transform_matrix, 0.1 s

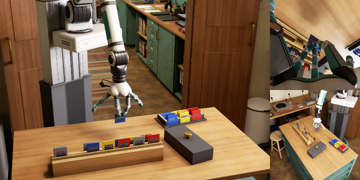R 532 -156 131, 6 -4 -100, 70 71 2, 148, tips 0 -119 127, 6 -2 145, 69 95 129, -6 8 147, -10 -4 147. Base. Camera 1633 -1193 858, -65 66 -38, 72 70 0
matrix: -0.711 0.700 0.063 0.532 0.699 0.714 -0.036 -0.156 -0.070 0.019 -0.997 0.131; gripper: 0.148; thumb: 0.000 -0.119 0.127; index: 0.006 -0.002 0.145; middle: 0.069 0.095 0.129; ring: -0.006 0.008 0.147; little: -0.010 -0.004 0.147
base: 0.000 0.000 0.000

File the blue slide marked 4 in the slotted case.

matrix: -0.718 0.691 0.079 0.545 0.691 0.722 -0.033 -0.097 -0.080 0.032 -0.996 0.131; gripper: 0.145; index: 0.001 0.000 0.141; ring: -0.004 0.003 0.144; little: -0.007 -0.002 0.145
